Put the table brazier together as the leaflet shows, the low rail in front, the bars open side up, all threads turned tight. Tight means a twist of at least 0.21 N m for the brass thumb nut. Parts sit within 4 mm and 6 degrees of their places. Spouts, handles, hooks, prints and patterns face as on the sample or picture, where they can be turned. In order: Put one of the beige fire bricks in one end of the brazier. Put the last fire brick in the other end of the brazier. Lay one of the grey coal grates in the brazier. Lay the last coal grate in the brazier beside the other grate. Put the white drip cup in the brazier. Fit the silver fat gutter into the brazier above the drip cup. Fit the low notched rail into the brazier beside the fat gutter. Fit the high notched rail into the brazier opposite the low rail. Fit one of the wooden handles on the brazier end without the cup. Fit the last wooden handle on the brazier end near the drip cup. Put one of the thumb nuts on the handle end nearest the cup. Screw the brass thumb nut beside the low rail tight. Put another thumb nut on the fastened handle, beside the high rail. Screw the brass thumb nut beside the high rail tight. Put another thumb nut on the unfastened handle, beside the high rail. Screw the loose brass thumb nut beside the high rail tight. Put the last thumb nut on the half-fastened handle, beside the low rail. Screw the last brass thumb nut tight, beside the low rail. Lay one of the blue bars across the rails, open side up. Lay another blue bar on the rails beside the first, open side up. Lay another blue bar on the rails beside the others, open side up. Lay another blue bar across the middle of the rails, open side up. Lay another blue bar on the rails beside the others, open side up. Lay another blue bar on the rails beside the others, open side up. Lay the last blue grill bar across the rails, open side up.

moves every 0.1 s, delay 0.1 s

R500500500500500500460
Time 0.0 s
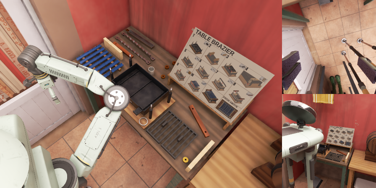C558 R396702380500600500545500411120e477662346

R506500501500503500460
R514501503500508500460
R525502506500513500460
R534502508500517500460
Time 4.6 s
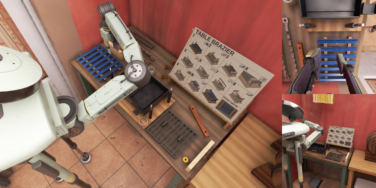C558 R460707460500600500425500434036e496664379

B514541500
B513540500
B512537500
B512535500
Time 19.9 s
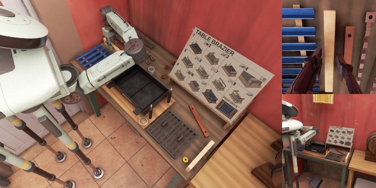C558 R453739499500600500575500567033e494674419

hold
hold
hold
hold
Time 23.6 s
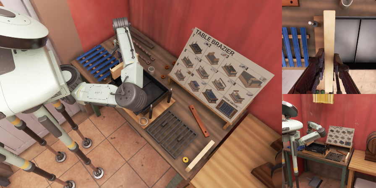C558 R478712435500600500568500426020e490661346

hold
hold
hold
R500504500
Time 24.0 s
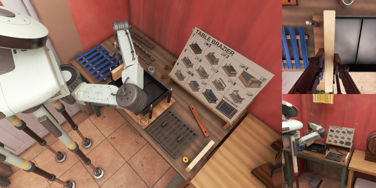C558 R478714435500600500567500426020e490662346

R500510500499500501500
R499519500
R499523500
R500524500
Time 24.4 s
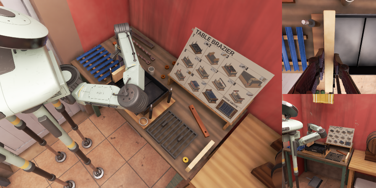C558 R478720435499600499567500426020e492664347

R500521500e503507499
R500515500e502505499
R500509499e501503499
Re500501499
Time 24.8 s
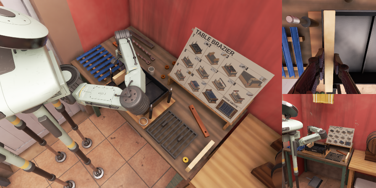C558 R478729435499600499567500426020e493667347

hold
hold
hold
R499500500500500500510
R499500500500500500509
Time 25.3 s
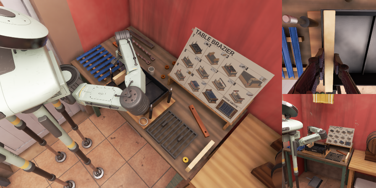C558 R478729435499600499567500426020e493668347

hold
hold
R501493500
R500481500
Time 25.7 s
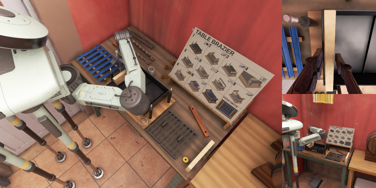C558 R477729435499600499567500426029e493668347

R503472497500500500507
R507471491e491490489
R516478480
R525488468
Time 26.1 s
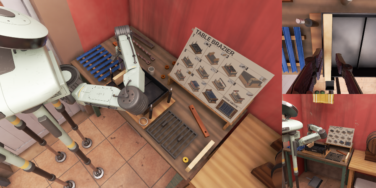C558 R479720434499600499568500426034e491665345

R532497460500500500500
R535501456e480517459
R536503454e478517461
R536503454e479518466
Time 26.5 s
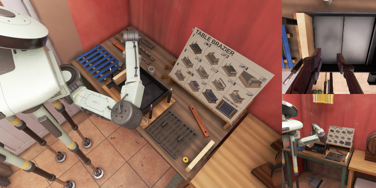C558 R490717419499600500567500426036e484670330

R536503455e475507470
R536503455e472496474
R536502454e475498477
R536502455e482507482
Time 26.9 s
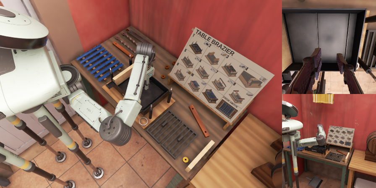C558 R505718400499600500567501426036e474674317

R536503455e482501485
R536503455e482493489
R536502455e486495491
R536503455e491502493
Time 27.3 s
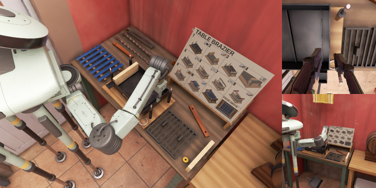C558 R519719381499600500567501426036e466674311

R536503455e496507495
R536503456e499508497
R537503455e501506499
R537503455e505505502
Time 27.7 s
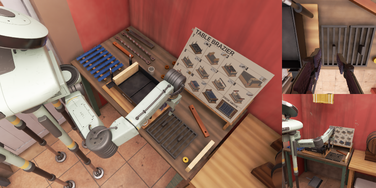C558 R534720362499600500568501426036e464676309

R537503455e508506504
R536504456e510505506
R536504457e513503509
R537503456e516503512
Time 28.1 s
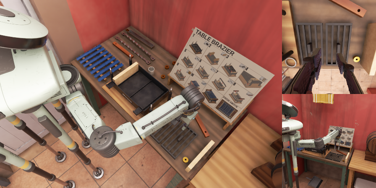C558 R548721344499600500567501426036e467678310

R537503456e520502516
R537503456e522503520
R533504461e525503523
R529507467e524504524
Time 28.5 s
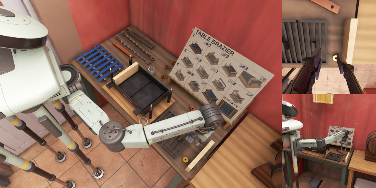C558 R561723327499600500567501426036e475679316

R520511478e518505518
R512514489
R505513497
R502507500500500499500
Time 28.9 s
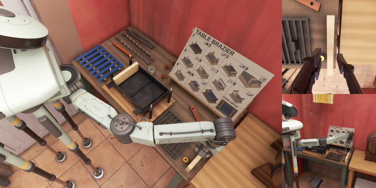C558 R571726314499600500567501426036e483682324

hold
hold
hold
R501509501
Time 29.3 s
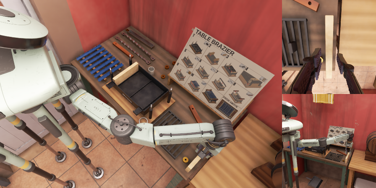C558 R571728314500600500567500426036e483683323

R501518501
R500523501
R500521500
R500515500
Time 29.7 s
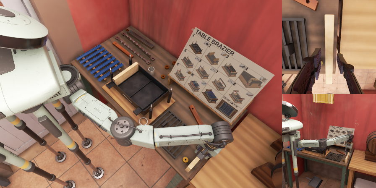C558 R571734314500600500567500426036e482686322

R500511500
R500505500
R500502500
hold
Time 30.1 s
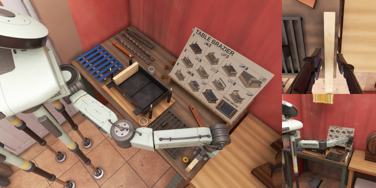C558 R571739314500600500567500426036e482688321

R500500500500500500475
hold
hold
hold
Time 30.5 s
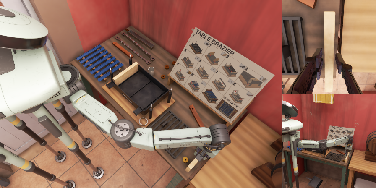C558 R571739314500600500567500426030e482689321

hold
hold
hold
hold
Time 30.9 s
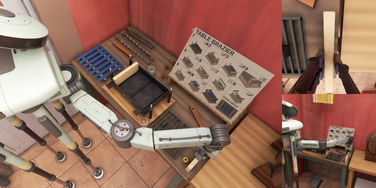C558 R571739314500600500567500426020e482689321

hold
hold
R500491500
R500481501
R497467505e498481502
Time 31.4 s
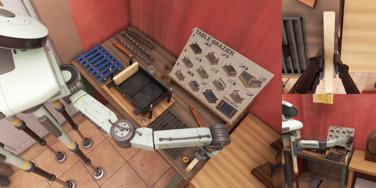C558 R571739314499600500567500426020e482688321

R492460512e492478498
R483462523e486479490
R476469533e479485484
R472476539500500500500e478489483
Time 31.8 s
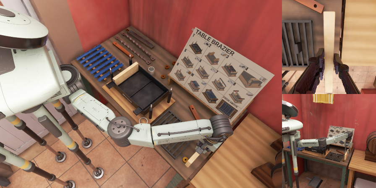C558 R568725319500600500567500426020e479681320

R470476543e481488486
R469476544e483487490
R470477543e487487494
R470477542e491487497
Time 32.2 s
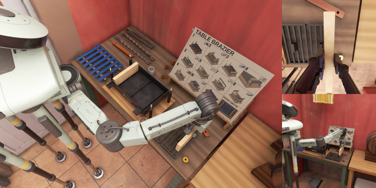C558 R558717334501600499567499426020e471676314

R470477544e492487499
R469477543e494486501
R470477544e496486503
R470477543e497485504
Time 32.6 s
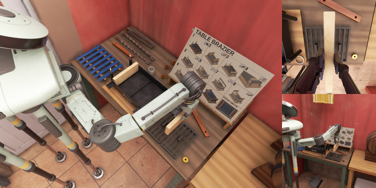C558 R546708351501600499567499426020e467671313

R470477544e499484506
R470478544e501484508
R470481544e502485509
R471489542e503489509
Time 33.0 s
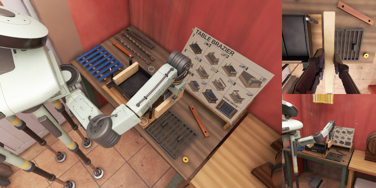C558 R532699371500600499567499426020e467664315

R473500538e504493508
R479515531e504501503
R486527522e505508499
R492534512e505513497
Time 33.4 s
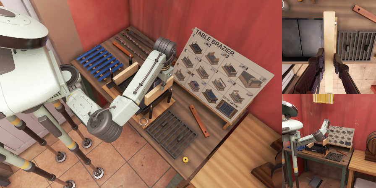C558 R522699386501600499567499426020e468661318

R496532506e504514496
R499524502e502511496
R500517501e501508497
R500508500
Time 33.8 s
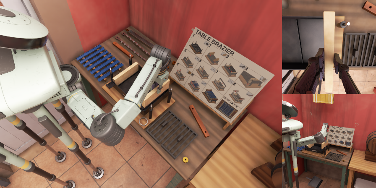C558 R519712390500600500567500426020e469666316

hold
hold
R500503500
R500510500
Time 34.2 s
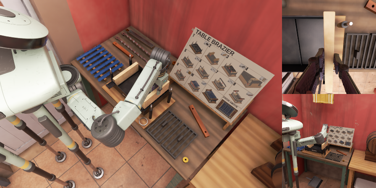C558 R520714390500600500567500426020e469667316

R500519500
R500523500
R500524500e501510496
R500521500e501508497
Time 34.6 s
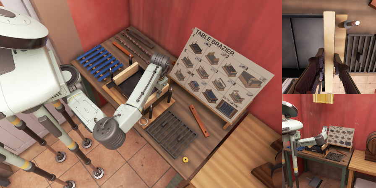C558 R520723390500600500567500426020e470671315

R499515499e500506498
R500508499e500504499
R499503500e500502499
hold
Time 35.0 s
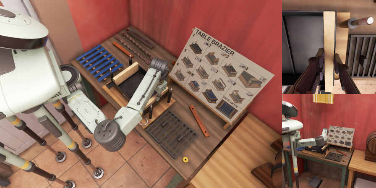C558 R520729390500600500567500426020e471674314

hold
R500499500
R500501500500500500510
R500501500500500500509
hold
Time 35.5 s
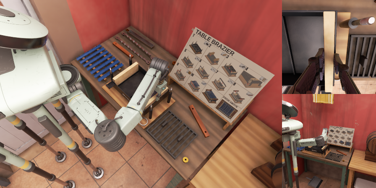C558 R520729390500600500567500426021e471674314

hold
R500498500
R500487500
R501475498500500500497
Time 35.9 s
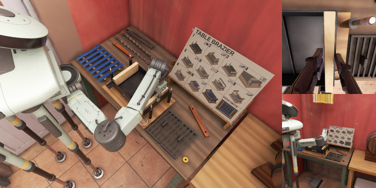C558 R519729390500600500567500426029e471674314

R505471492e494486501
R510476484
R517490471
R525503459e490509488
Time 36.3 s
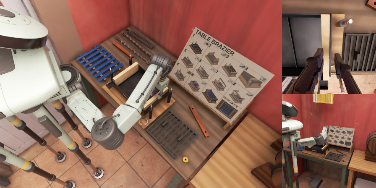C558 R521719387500600500567500426026e469670314

R529513451e490513487
R530514450e491513489
R530514450e493513491
R530514450e496512494
